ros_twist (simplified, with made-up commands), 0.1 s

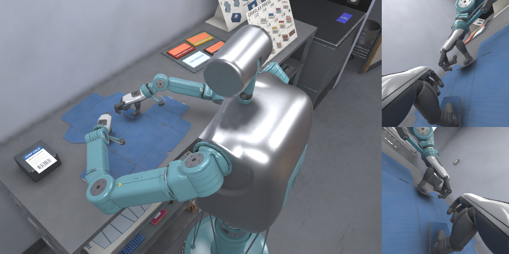R 614 -42 32, 26 32 -91, 58 70 41, 29, tips 16 16 107, 16 77 108, 6 43 74. L 614 63 31, 26 -31 -91, -59 70 -41, 29, tips 16 -17 107, 16 -77 107, 6 -44 74. Base. Camera -160 666 1040, 35 -58 -73, -85 -53 2

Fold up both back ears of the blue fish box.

right_twist: {linear: {x: -0.002, y: -0.107, z: 0.185}, angular: {x: -0.18, y: 0.09, z: 0.28}}
right_gripper: {position: 0.028}
right_thumb: {thumb_x: 0.000, thumb_y: 0.000, thumb_z: 0.000}
right_index: {index_x: 0.000, index_y: 0.000, index_z: 0.000}
right_middle: {middle_x: 0.000, middle_y: 0.000, middle_z: 0.000}
left_twist: {linear: {x: -0.008, y: 0.100, z: 0.193}, angular: {x: 0.17, y: 0.18, z: -0.26}}
left_gripper: {position: 0.028}
left_thumb: {thumb_x: 0.000, thumb_y: 0.000, thumb_z: 0.000}
left_index: {index_x: 0.000, index_y: 0.000, index_z: 0.000}
left_middle: {middle_x: 0.000, middle_y: 0.000, middle_z: 0.000}
cmd_vel: {linear: {x: 0.000, y: 0.000}, angular: {z: 0.00}}
